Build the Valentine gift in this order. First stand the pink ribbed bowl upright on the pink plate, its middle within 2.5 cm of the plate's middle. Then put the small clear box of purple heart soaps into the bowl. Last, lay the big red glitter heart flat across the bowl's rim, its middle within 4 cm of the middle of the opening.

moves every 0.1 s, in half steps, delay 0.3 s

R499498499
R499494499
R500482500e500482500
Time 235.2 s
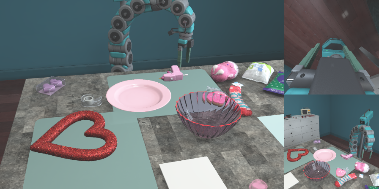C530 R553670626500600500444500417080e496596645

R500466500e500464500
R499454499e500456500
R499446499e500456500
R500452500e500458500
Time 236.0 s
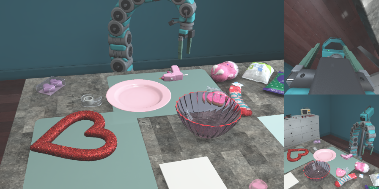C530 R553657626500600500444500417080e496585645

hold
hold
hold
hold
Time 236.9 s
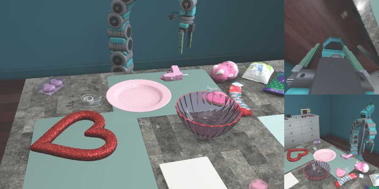C530 R553650626500600500444500417080e496576645

R494426448495546485500
R492432415495556482500
R485458393497554483500
R485482382497550483500
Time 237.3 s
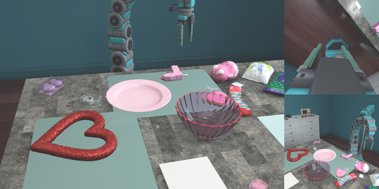C530 R553638624505600498430502428062e494573647

R485492376495546485500
R483494375494546486500
R482496373494546486500
R482498376495544485500
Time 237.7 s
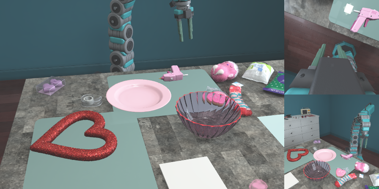C530 R551628602516598491409511461040e490571640

R482498373495544485500
R482498373494546486500
R481496375494546486500
R481496375492546485500
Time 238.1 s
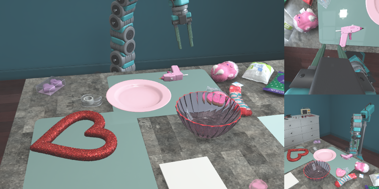C530 R548627575522596482402521492040e490573629

R481498375492546485500
R481496375492546485500
R481496375492546485500
R481498375494544486500
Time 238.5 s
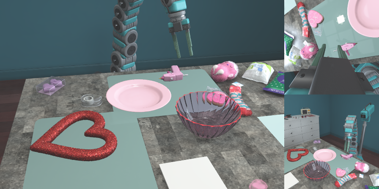C530 R544627548524593472408531525040e492576615

R481498378494544486500
R481502380494542486500
R484506392494532489500
R487508408493520493500
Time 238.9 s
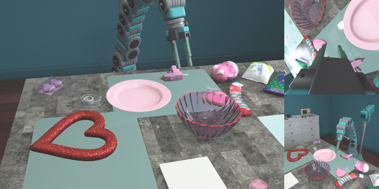C530 R540626521522590461425541552040e497581599

R492512435494512497500
R496510458
R498504479
hold
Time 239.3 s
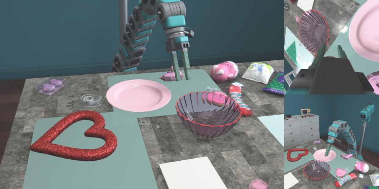C530 R536628498519587455442547567040e504591581

hold
hold
hold
hold
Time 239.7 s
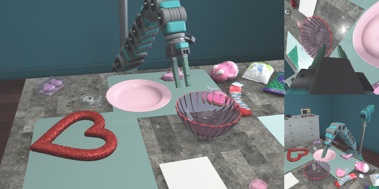C530 R536630492518587453444548568040e506595576

R499496501
R499494501
hold
hold
hold
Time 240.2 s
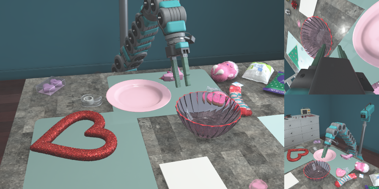C530 R536629492518586453444548567040e506595576

R503514497503500500500
R510530490507500501500
R514544483507500504500e513530466
R512552478506498503500e503524473
R507548481e504518481
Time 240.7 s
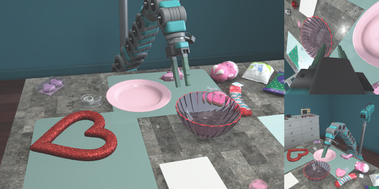C530 R536630491518587454444548568040e506596575

R508536486
R501518493500500500500
hold
hold
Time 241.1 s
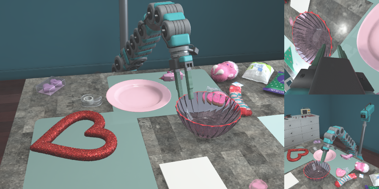C530 R539641487517589458443544569040e509602569

R500496503500500500460
hold
hold
hold
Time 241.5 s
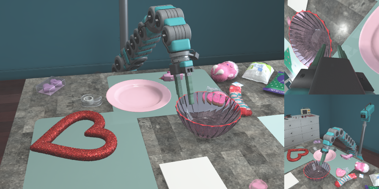C530 R539644486517589458443543570040e508603568

hold
hold
hold
hold
hold
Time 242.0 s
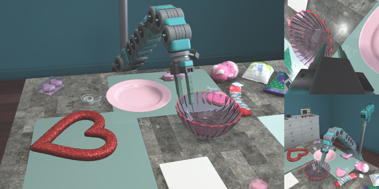C530 R539644486516589458443543570040e509603568

hold
hold
hold
hold
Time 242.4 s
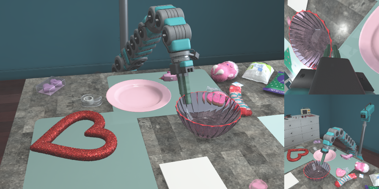C530 R539644486516589458443543570006e509603568

hold
R496480504496500499500
R492460509493502496500
R479442522
R464438535496504499500
